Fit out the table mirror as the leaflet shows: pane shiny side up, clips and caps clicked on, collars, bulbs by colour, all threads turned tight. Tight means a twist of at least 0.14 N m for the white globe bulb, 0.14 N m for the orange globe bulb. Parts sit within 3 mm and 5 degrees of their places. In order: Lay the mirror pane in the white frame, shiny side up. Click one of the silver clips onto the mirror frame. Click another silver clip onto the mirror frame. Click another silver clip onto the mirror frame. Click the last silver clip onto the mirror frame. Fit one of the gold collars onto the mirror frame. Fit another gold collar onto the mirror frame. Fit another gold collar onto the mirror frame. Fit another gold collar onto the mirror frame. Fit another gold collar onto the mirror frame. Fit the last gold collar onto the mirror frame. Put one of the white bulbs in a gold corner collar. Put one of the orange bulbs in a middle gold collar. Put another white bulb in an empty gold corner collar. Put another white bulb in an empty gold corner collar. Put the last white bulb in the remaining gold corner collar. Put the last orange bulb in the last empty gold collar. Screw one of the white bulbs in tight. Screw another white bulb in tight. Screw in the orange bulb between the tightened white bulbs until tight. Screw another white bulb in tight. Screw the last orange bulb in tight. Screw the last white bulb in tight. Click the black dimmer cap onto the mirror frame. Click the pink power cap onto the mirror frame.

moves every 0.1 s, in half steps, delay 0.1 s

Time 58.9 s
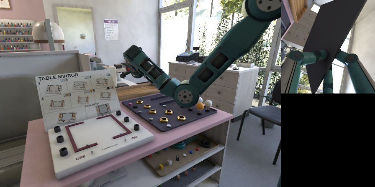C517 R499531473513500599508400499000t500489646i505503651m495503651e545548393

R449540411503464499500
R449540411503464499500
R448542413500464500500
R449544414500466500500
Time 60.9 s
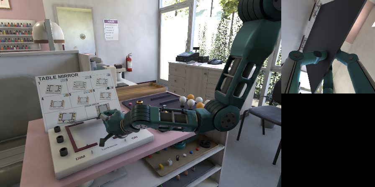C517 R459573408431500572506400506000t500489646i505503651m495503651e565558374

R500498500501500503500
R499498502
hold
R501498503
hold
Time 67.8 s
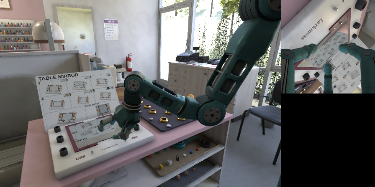C517 R468583395433567533441426532055t500464653i531518653m469518653e556555378

R519490472507444507500
R519490472511444505500
R519492472512446503500
R519490472513446502500
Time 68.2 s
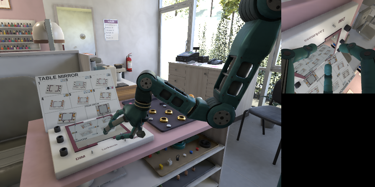C517 R472580388422562504438422499055t500464653i531518653m469518653e566558378

R518490469516446501500
R518492469519446500500
R518494469520448499500
R518494469521448497500
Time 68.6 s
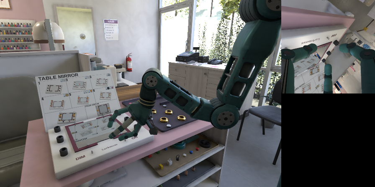C517 R476578381424563482444424467055t500464653i531518653m469518653e568559378

R517494468524448497500
R515494469527450496500
R515496469527450496500
R515496469527450496500
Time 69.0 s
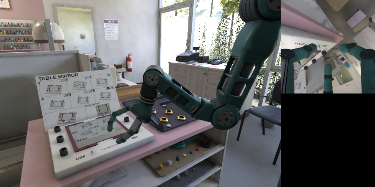C517 R480578374435569468460434436055t500464653i531518653m469518653e567559377

R515498469528452497500
R515498469528452497500
R515498469528452497500
R514498468529452495500
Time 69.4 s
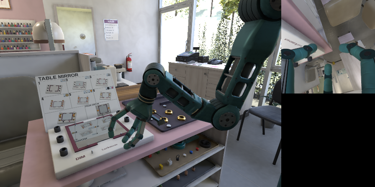C517 R483577369447577463482448417055t500464653i531518653m469518653e567559376

R514500468531452497500
R514502468530452498500
R514502471527452499500
R515502469528452497500
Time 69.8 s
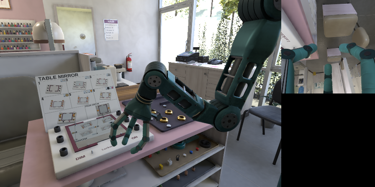C517 R486578362461585465512467406055t500464653i531518653m469518653e566558373

R514502471528450497500
R515504469527450499500
R515504469524450499500
R515504469524450499500
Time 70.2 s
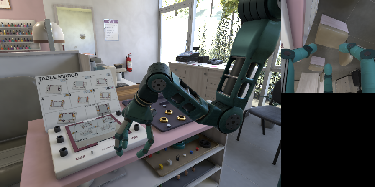C517 R490579355476593472548487413055t500464653i531518653m469518653e566558370

R514506471524450499500
R514508471524450499500
R515508469523450498500
R515508469521448497500
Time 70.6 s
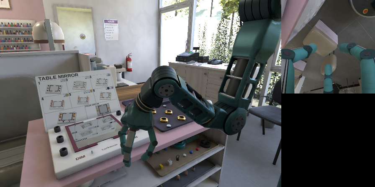C517 R493580350485597482576500434055t500464653i531518653m469518653e568559369

R515508469519448496500
R515510469519448496500
R515510469517446497500
R515512469513446494500
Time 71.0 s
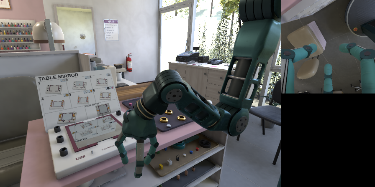C517 R496582344492599491593504463055t500464653i531518653m469518653e569559368

R515512469512446493500
R514510471510450492500
R512508479509460494500
R507506486505474496500
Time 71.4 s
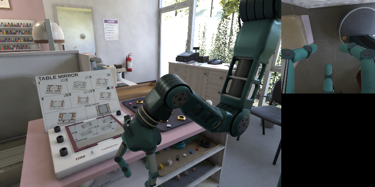C517 R500584338499600499600501502055t500464653i531518653m469518653e569559367

R506504492501486498500
hold
R500500500500500500500
hold
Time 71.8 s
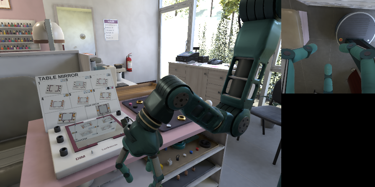C517 R500585337500600500600500508055t500464653i531518653m469518653e569559366

hold
B500500499
B500500495
B500500487
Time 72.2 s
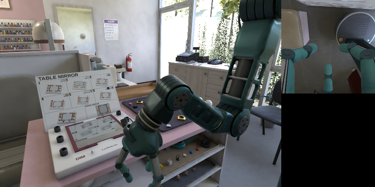C517 R500585337500600500600500508055t500464653i531518653m469518653e569559366

B500500477
R501498503 B501500466
B501500457
R501500503 B501500449
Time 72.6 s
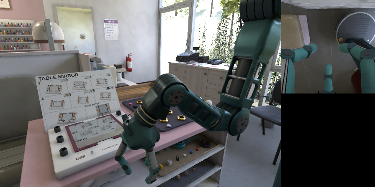C517 R499585345500600500600500500055t500464653i531518653m469518653e569559368

B500500442
B501500434
R500500500 B501500428
B501500423
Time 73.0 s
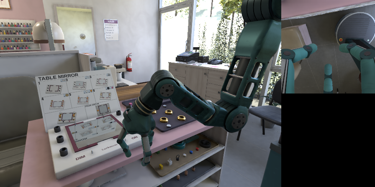C517 R498585362500600500599500483055t500464653i531518653m469518653e571559373

R499500502 B501500419
B501500416
B501500414
B501500413
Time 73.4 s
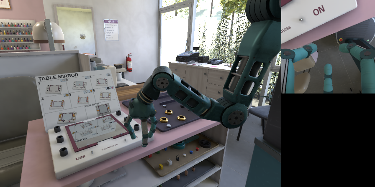C517 R502585389500600500591500458055t500464653i531518653m469518653e576559380

B501500413
B501500415
B501500418
B501500422
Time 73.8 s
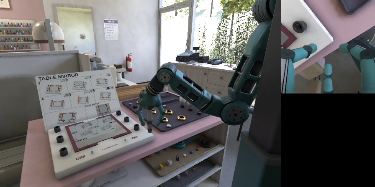C517 R510585409500600500580500440055t500464653i531518653m469518653e580559384

B501500427
B501500432
B501500440
B501500447
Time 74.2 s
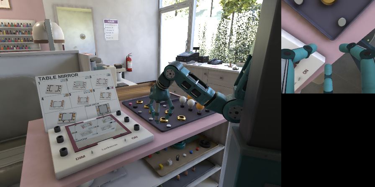C517 R523585427500600500564500424055t500464653i531518653m469518653e587559388

B501500456
B500500465
R499500498 B500500475
B500500484
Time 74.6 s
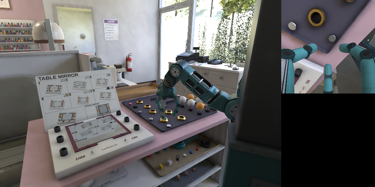C517 R530585435500600500557500418055t500464653i531518653m469518653e589559389

hold
hold
hold
R506510503500502500500 B500500500
R513518507500504500500
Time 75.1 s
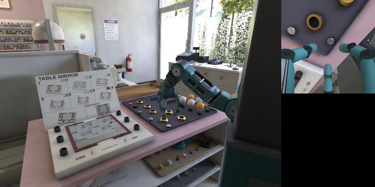C517 R531585436500600500555500416055t500464653i531518653m469518653e590559389

R512516505
hold
hold
hold
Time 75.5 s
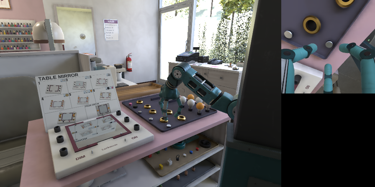C517 R533588437500600500553500415055t500464653i531518653m469518653e592559389

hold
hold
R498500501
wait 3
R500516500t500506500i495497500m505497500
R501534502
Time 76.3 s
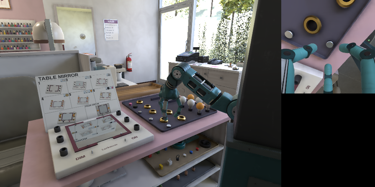C517 R533588437500600500553500415055t500464653i531518653m469518653e592559389

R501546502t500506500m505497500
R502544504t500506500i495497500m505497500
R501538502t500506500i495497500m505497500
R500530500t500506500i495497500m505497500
